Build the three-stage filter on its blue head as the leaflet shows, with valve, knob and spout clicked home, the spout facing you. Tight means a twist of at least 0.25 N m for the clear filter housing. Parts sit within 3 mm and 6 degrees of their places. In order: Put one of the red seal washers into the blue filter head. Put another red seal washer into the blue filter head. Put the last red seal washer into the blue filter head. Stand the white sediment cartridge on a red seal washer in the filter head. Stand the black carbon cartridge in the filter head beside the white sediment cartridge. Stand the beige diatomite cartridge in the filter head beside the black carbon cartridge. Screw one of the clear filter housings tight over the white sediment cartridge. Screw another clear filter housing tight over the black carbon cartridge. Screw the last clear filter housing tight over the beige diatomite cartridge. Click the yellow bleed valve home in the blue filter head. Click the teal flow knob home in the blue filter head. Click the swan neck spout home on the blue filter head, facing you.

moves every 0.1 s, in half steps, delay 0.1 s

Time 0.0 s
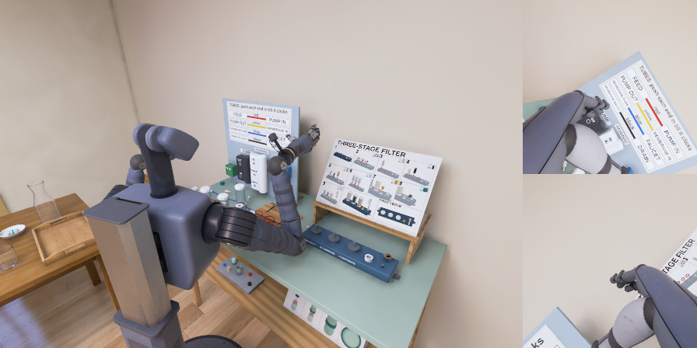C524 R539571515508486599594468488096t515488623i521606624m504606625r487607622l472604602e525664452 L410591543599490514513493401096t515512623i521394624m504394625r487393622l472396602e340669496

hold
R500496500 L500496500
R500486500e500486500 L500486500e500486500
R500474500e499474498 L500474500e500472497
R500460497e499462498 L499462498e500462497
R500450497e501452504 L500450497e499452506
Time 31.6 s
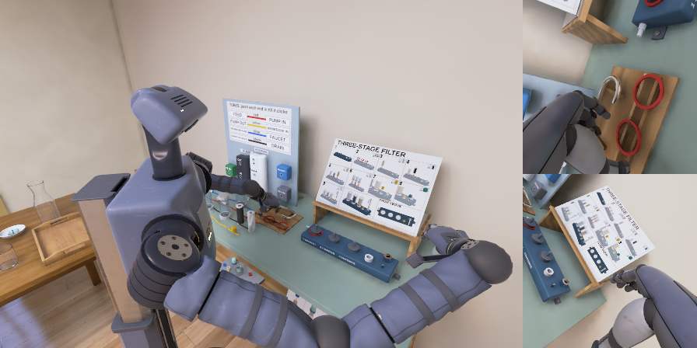C524 R607619382525591534511462592096t515488623i521606624m504606625r487607622l472604602e528620328 L504672518485593534408499461045t515494624i515412626m506456574r490460566l479461559e413623521

L500526500
L500514500
hold
hold
Lt500496500i500504500
Lt500488500i500512500
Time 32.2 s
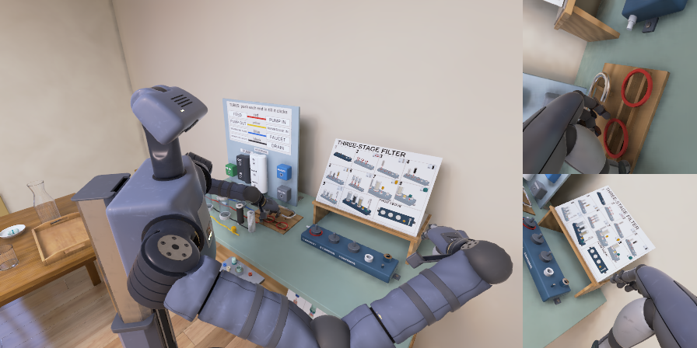C524 R607619382525591534511462592096t515488623i521606624m504606625r487607622l472604602e528620328 L504678518486593534408500461045t515494624i515412626m506456574r490460566l479461559e412625520

hold
Lt500497500i500502500
Lt500496500i500504500m500500497r500500497l500500498
hold
Lt500495499i500506499m500500497l501500497
Lt501494499i501506499m500500497r500500497
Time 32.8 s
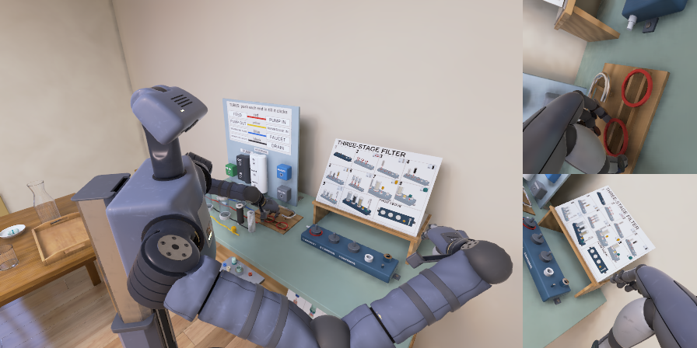C524 R607619382525591534511462592096t515488623i521606624m504606625r487607622l472604602e528620328 L504678518486593534408500461034t515487625i515420626m506456571r490460563l479461557e412625520

Lt501493499m500500497l501499498
Lm500500497r500500497l500500498
Lt500494500m500500497r499499498l500499498
L502498499
L502484499
L503466497500502500500
L512438495500506500500e516470523
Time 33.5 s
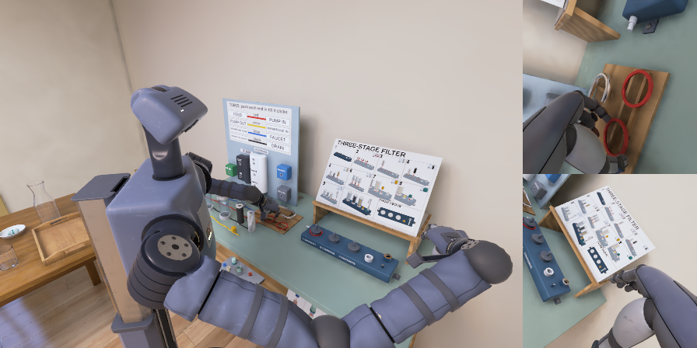C524 R607619382525591534511462592096t515488623i521606624m504606625r487607622l472604602e528620328 L504677518486593534408500461033t515487624i515421625m506456567r490459560l479460554e412625520

L525416492500510500500e534460531
L541404487500510500500
L553404482498512501500
L556414479498514501500
L555428478500514500500e571438535
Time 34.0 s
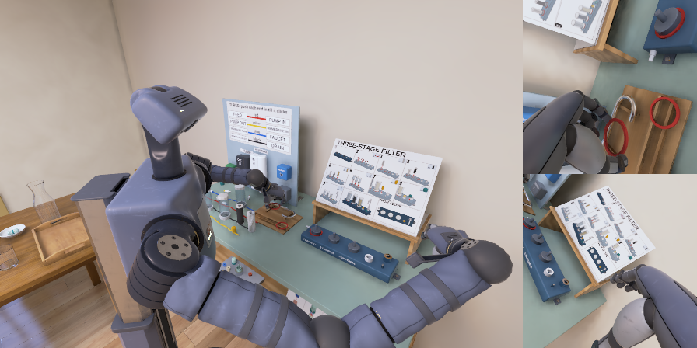C524 R607619382525591534511462592096t515488623i521606624m504606625r487607622l472604602e528620328 L512656515489593535405500469033t515487624i515421625m506456567r490459560l479460554e423616528

L553436476500512500500e570462522
L555442475500512500500e573524497
L559446471499516498500e576562478
L569444464499520498500e590554474
L578442456499522498500e603528477
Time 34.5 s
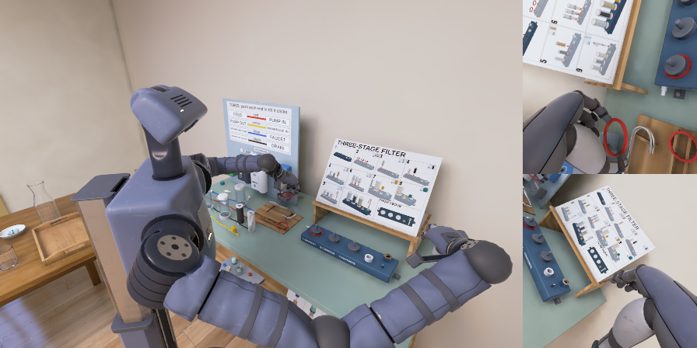C524 R607619382525591534511462592096t515488623i521606624m504606625r487607622l472604602e528620328 L527639508493593536402500481033t515487624i515421625m506456567r490459560l479460554e442615530

L584446445500524497500e611520470
L585456437502526499500e610516463
L583472428500526500500
L581486425499524498500
L575510422500524497500
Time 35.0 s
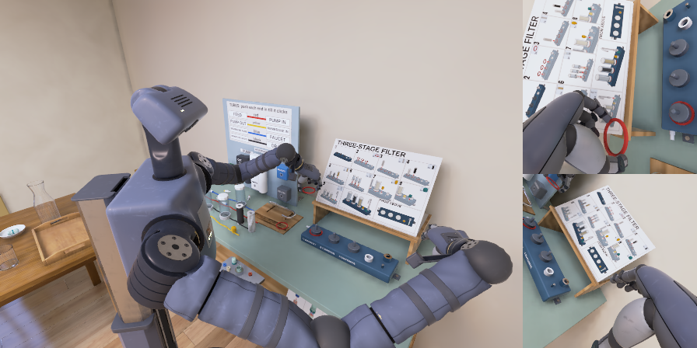C524 R607619382525591534511462592096t515488623i521606624m504606625r487607622l472604602e528620328 L548627493500593537400499503033t515487624i515421625m506456567r490459560l479460554e471621521

L568532422500526497500
L558556428499524498500
L547576440499522498500
L532596455499522498500e490548469
L523606468499522498500
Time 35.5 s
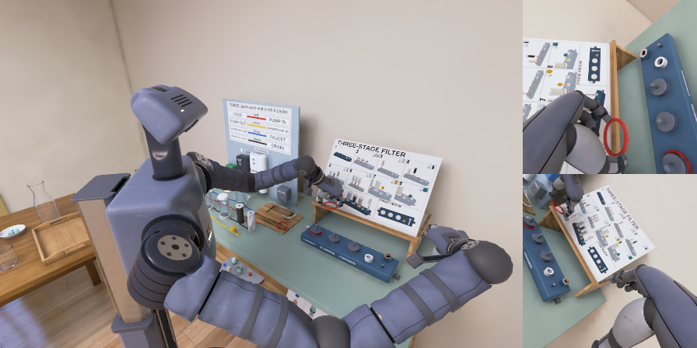C524 R607619382525591534511462592096t515488623i521606624m504606625r487607622l472604602e528620328 L566637474509593536403500525033t515487624i515421625m506456567r490459560l479460554e484627509

L511606483499520498500
L504596492499516498500
L499576498500510500500
L498554501
L498530501
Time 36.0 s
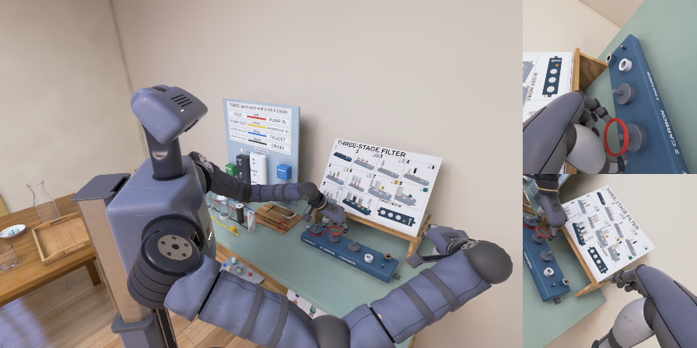C524 R607619382525591534511462592096t515488623i521606624m504606625r487607622l472604602e528620328 L570662469514593534408500540033t515487624i515421625m506456567r490459560l479460554e477637506

hold
hold
hold
L498506501
L500512500
L500512500
